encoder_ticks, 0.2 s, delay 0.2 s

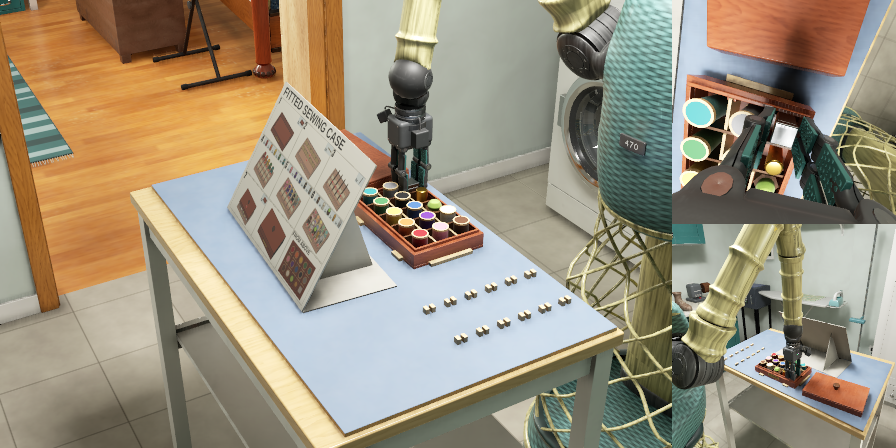R joints 156 18 -11 139 -41 -18 120, 470 -347 67, 0 0 -100, -99 14 0, 34. Torso joints 606. Base. Camera 1631 1027 1032, -49 -70 -51, -81 59 -3
3822,2252,1922,3630,1584,1847,3413,34,606,0,0,2048

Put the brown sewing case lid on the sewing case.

3893,2302,1896,3611,1577,1761,3362,34,605,0,0,2048
